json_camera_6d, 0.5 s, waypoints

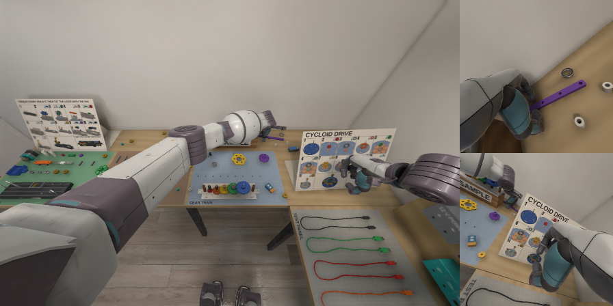R 425 106 563, 0 64 77, 14 -76 64, 11, tips 24 36 133, 26 80 135, 9 54 93. L 224 -107 1023, 0 64 77, -16 76 -63, 13, tips 24 -35 133, 26 -82 134, 9 -54 93. Base. Head 9 50. Camera 711, 0 -64 -76
{"right": {"position": [0.425, 0.106, 0.563], "rotation": [-0.990, -0.112, 0.089, 0.144, -0.757, 0.637], "gripper": 0.011, "thumb": [0.024, 0.036, 0.133], "index": [0.026, 0.080, 0.135], "middle": [0.009, 0.054, 0.093]}, "left": {"position": [0.224, -0.107, 1.023], "rotation": [0.987, 0.126, -0.101, -0.161, 0.757, -0.633], "gripper": 0.013, "thumb": [0.024, -0.035, 0.133], "index": [0.026, -0.082, 0.134], "middle": [0.009, -0.054, 0.093]}, "base": [0.000, 0.000, 0.000], "head": [0.150, 0.871]}

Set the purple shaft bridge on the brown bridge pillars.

{"right": {"position": [0.425, 0.106, 0.563], "rotation": [-0.990, -0.112, 0.089, 0.144, -0.757, 0.637], "gripper": 0.011, "thumb": [0.024, 0.036, 0.133], "index": [0.026, 0.080, 0.135], "middle": [0.009, 0.054, 0.093]}, "left": {"position": [0.224, -0.107, 1.022], "rotation": [0.987, 0.127, -0.099, -0.161, 0.754, -0.636], "gripper": 0.005, "thumb": [0.024, -0.040, 0.133], "index": [0.026, -0.075, 0.135], "middle": [0.009, -0.054, 0.093]}, "base": [0.000, 0.000, -0.001], "head": [0.149, 0.870]}
